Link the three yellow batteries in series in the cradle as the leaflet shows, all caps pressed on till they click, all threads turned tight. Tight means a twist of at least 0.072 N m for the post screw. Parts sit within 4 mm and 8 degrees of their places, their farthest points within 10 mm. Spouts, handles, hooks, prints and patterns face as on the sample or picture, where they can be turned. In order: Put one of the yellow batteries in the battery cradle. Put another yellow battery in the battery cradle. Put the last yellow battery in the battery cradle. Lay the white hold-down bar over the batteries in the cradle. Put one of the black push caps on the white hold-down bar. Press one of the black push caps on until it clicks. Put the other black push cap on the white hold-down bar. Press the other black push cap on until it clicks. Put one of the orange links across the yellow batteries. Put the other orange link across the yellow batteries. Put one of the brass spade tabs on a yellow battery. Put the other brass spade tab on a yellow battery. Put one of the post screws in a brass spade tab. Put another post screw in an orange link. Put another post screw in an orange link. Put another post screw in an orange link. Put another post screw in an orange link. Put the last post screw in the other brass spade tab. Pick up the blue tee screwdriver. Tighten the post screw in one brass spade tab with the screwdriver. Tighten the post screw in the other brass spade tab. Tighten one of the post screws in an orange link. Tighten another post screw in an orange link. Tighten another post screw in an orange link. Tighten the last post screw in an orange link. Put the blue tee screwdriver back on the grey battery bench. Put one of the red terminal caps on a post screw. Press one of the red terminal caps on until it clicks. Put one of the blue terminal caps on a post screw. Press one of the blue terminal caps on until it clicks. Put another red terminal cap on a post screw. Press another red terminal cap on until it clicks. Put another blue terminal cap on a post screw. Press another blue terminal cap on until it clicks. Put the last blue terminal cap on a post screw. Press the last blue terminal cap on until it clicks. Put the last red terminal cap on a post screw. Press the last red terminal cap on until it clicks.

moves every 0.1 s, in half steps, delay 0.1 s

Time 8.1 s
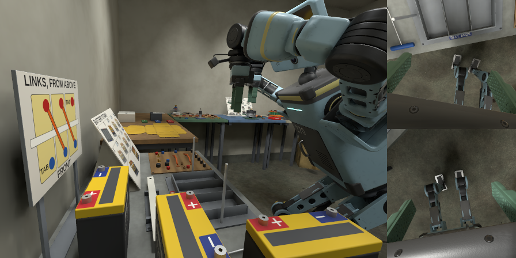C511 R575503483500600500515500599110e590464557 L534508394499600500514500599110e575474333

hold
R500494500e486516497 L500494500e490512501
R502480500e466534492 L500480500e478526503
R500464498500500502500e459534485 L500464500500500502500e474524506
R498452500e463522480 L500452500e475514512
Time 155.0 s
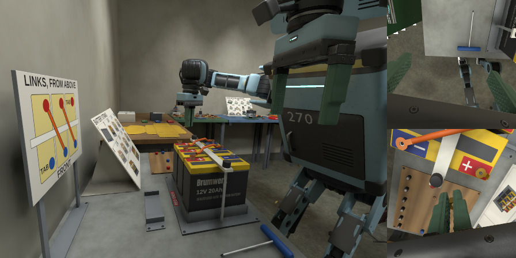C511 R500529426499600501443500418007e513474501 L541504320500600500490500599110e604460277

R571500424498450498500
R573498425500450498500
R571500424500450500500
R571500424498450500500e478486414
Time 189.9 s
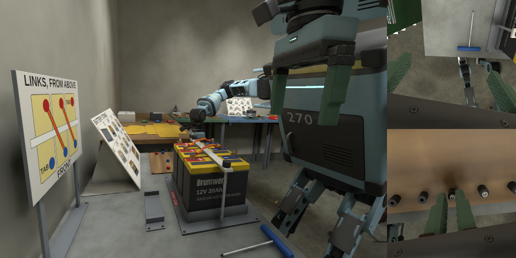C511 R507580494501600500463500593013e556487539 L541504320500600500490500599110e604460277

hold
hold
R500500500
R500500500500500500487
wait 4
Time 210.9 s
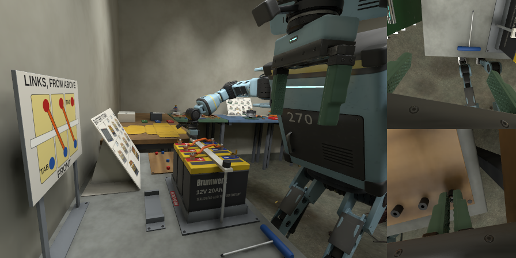C511 R501580516501600501480499598007e563487541 L541504320500600500490500599110e604460277

R506458474e518502505
R509444452e520504505
R514440437
R517440421500498500500
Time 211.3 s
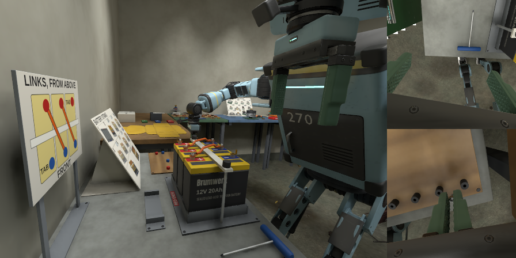C511 R503569506500600500480500598007e566487542 L541504320500600500490500599110e604460277

R520442415
R520442413498498500500
R520444413
R522444411
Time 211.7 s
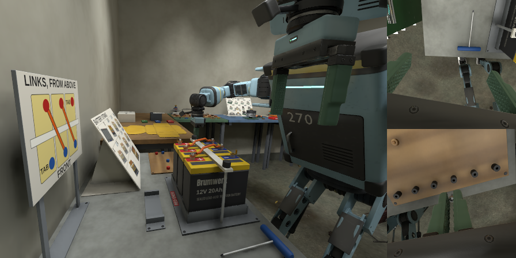C511 R508556488500600500478500598007e561486541 L541504320500600500490500599110e604460277

R520444413500498500500
R520444413
R520442411
R520444413498498498500
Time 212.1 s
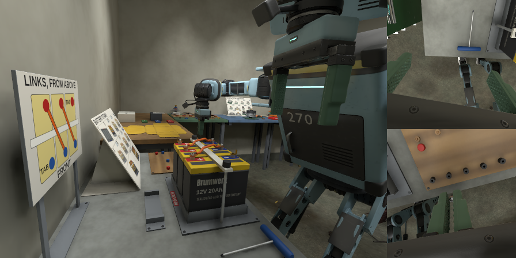C511 R512543468499600500477499597007e549485536 L541504320500600500490500599110e604460277

R522448411
R522454409e417482446
R522464407500498500500e414476434
R523478401e413474424
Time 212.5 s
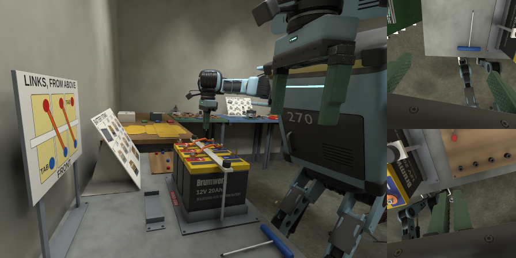C511 R517533448500600500476500597007e531482524 L541504320500600500490500599110e604459277

R525490399e417478414
R525494397498498500500e422482401
R525498397e431486393
R525500395498498498500e439486388
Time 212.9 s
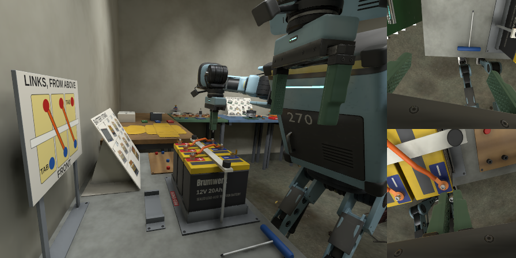C511 R523531426500600501475499597007e514478502 L541505320500600500490500599110e604460277

R525498395e449486386
R525500397498498500500e459488385 Le500500500
R525498395e470490384
R525498397498498500500e482488385
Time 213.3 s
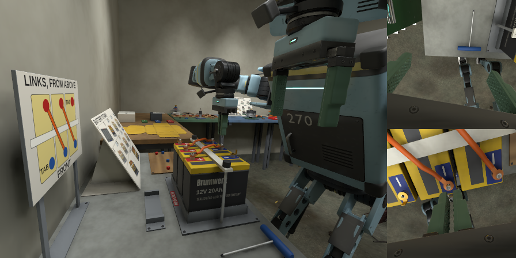C511 R528530403500600500474500596007e504474476 L541504320499600500490500599110e604460277

R524506413
R517508429
R511512455
R506508476
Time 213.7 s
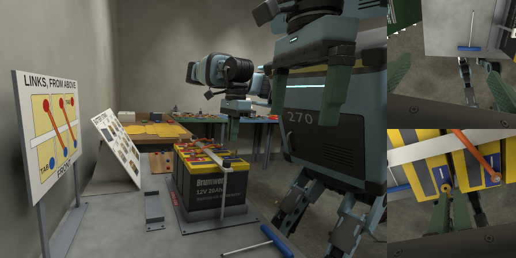C511 R532532388500600500473500596007e503475459 L541504320500600500490500599110e604459277

hold
R500502500
hold
hold
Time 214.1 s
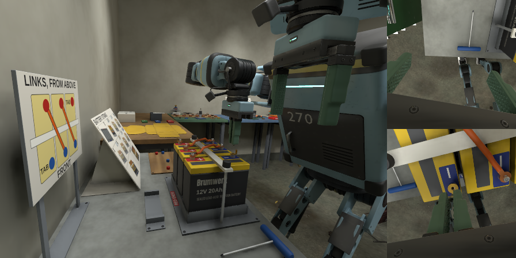C511 R532533387500600500473500596007e503475458 L541504320500600500490500599110e604459277

R500506500
R500512500
R500518502
R502520502
R500518502
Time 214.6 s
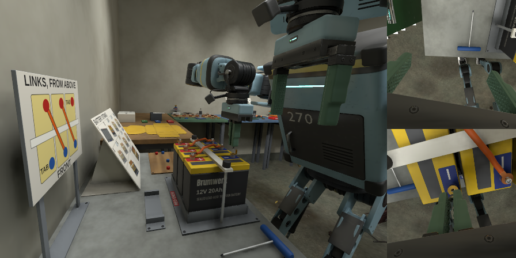C511 R532536387500600500473500596007e503477458 L541504320500600500490500599110e604459277

R500512502
R500506500
R500502500
hold
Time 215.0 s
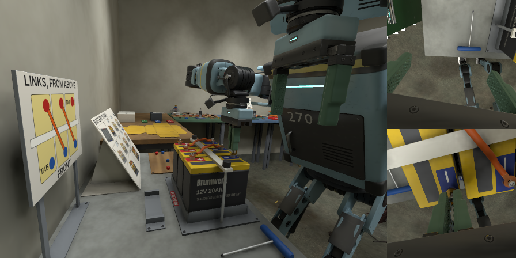C511 R532538387500600500473500596007e503478458 L541504320500600500490500599110e604459277

hold
R500502500
R500506500
R500512500
R500514500
hold
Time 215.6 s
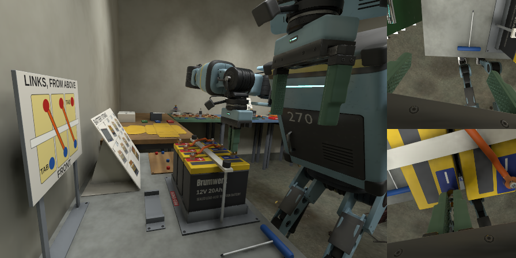C511 R532539387500600500473500596007e503479458 L541504320500600500490500599110e604459277

hold
R500512500
hold
R500510500
R500506500
R500502500
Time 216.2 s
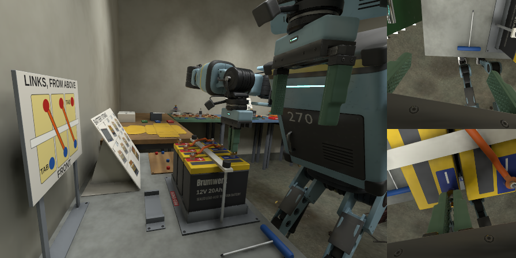C511 R532539387500600500473500596007e503479458 L541504320500600500490500599110e604459277

hold
R500502498
hold
R498502498
R500500498
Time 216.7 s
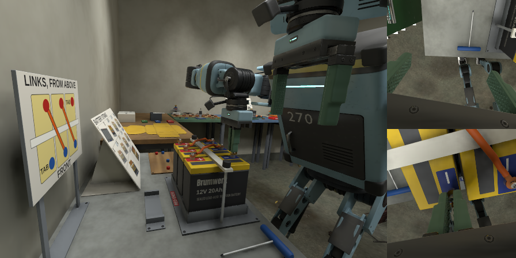C511 R532539387500600500473500596007e503479458 L541504320500600500490500599110e604459277

hold
R502500500
R502500502
R500500504
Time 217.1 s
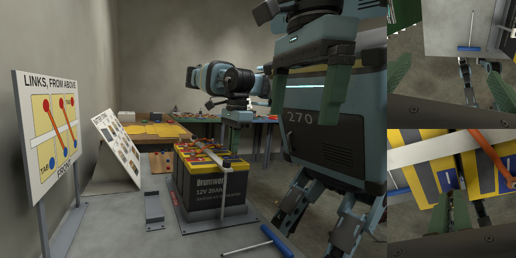C511 R533539387500600500473500596007e503479458 L541504320500600500490500599110e604459277

hold
R498500502
hold
R498500500
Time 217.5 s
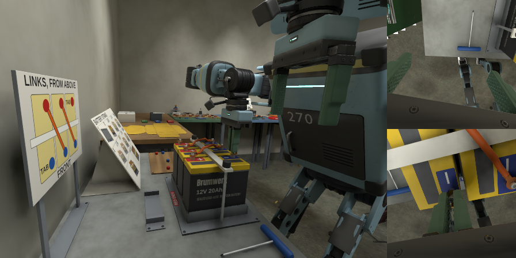C511 R532539387500600500473501596007e503479458 L541504320500600500490500599110e604459277

R498502498
R498504498
R500506500
hold
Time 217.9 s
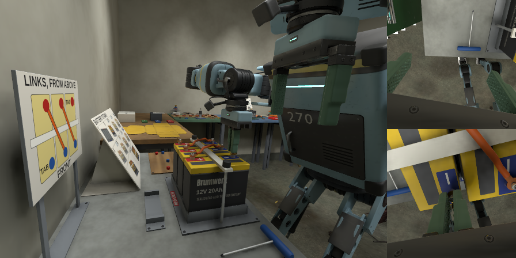C511 R532540387500600500473500596008e503480458 L541504320500600500490500599110e604459277

hold
hold
R500500500500498500510
R500500500500498500506
hold
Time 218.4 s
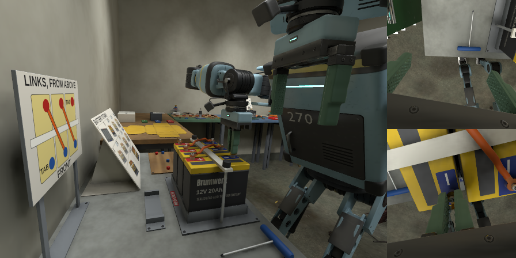C511 R532540387500600500472500596017e503480458 L541504320500600500490500599110e604459277

hold
hold
hold
R500488500 L500496502
R500470500 L500494504500500500460
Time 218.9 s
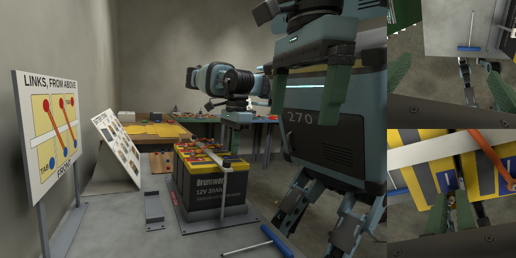C511 R532539387500600500472500596013e503479458 L541504320500600500490500599110e604459277

R498450498498496502500e502466506 L503508510500498500460
R494436494494490506540 L505530516500496500460
R489430487487476509540 L504560524500494500460
R483434481481464513540 L506582530500492500460
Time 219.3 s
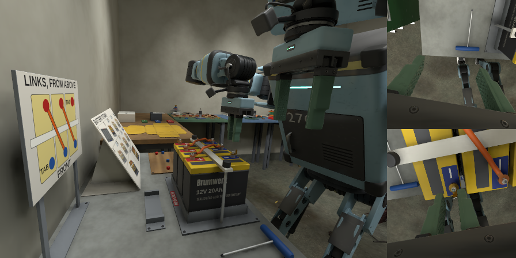C511 R531526385497600495463504593033e503472459 L542510323500600500487500599061e603462277

R477444476475454518540 L508596535500492500463e482532501
R476448472471448520540 L506598534500492500500
R478450472470446522540 L506598534500492500500
R478450472470444522534e501502540 L506598534500492500500
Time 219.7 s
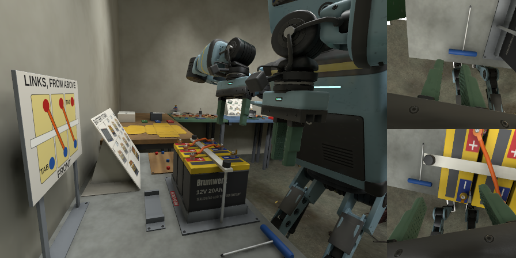C511 R526514380489595471431513571091e504470466 L543532331500600500481500598024e598470278

R480450473470444522500e503504542 L508598533500492500500
R480450471469444520500e503510540 L508596533502492500500
R482450471469444520500 L506590532502492500500
R482448473470446522500 L504576528500494502500
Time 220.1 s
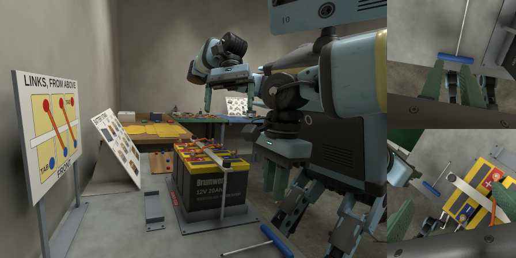C511 R522503373493584446406512532110e505472475 L544553338500600500475500597024e592481280

R483452477473450520500 L503556518500496502500
R487458479475454518500 L503536512500498500500e487514511
R491470485481466513500 L502518506500498500500
R495480492489478507500
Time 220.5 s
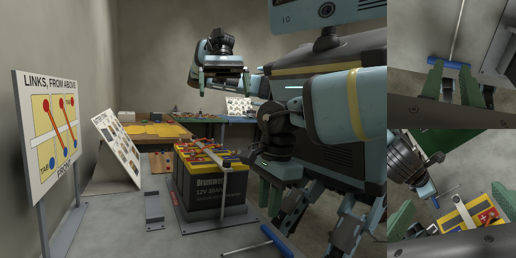C511 R519494369503572431400502498110e505476480 L545562341500600500473500596024e589485282

R498492496496490504500
R500498498498498502500
hold
hold
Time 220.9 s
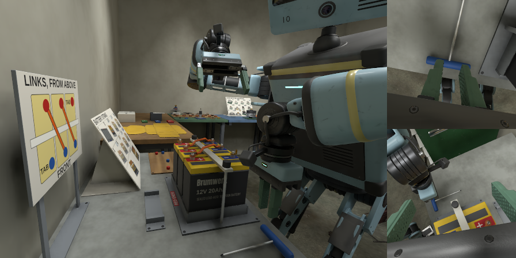C511 R519493369505571430400500493110e505477480 L545562341500600500473500596024e589485282

L500512500
L500526500500500498500
L500548500502500496500
L500564502502500494500
